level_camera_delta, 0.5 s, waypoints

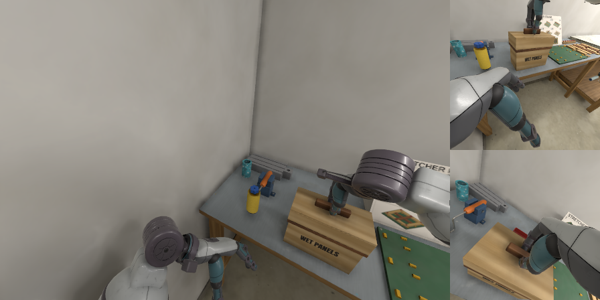R 358 435 371, 0 100 0, 52 0 85, 12, tips 21 42 153, 30 75 154, 6 75 155. L 31 548 203, 38 82 -42, -67 -7 -74, 119, tips 21 14 152, 30 -130 154, 6 -130 154. Base. Camera 646, 0 51 86, 100 0 0

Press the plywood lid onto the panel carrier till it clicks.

R500513500500500500488t501521493i499487495m500491496 L500500500500500500500 B500500500
